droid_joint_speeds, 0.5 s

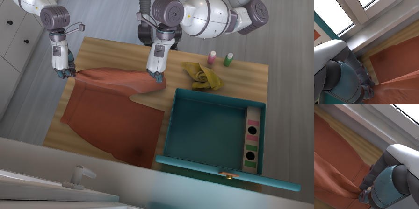R joints 124 78 -105 123 50 -62 68, 664 -392 906, 1 0 -100, 98 -20 0, 0, tips 23 46 154, 30 67 156, 5 62 154. L joints 93 26 -51 110 42 -99 48, 750 2 1026, 0 0 -100, -98 20 0, 0, tips 21 -46 154, 31 -62 155, 5 -59 153. Torso joints 407. Camera 1217 38 1873, -37 -4 -93, 0 100 -4

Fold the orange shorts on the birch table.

[-0.05, -0.10, 0.04, -0.18, 0.02, 0.05, -0.04, 1.00, 0.000, 0.000, 0.000, 0.000, 0.000, 0.000, 0.000, 0.000, 0.000, 0.06, -0.14, -0.02, -0.40, -0.05, 0.19, -0.18, 1.00, 0.000, 0.000, 0.000, 0.000, 0.000, 0.000, 0.000, 0.000, 0.000, 0.000]
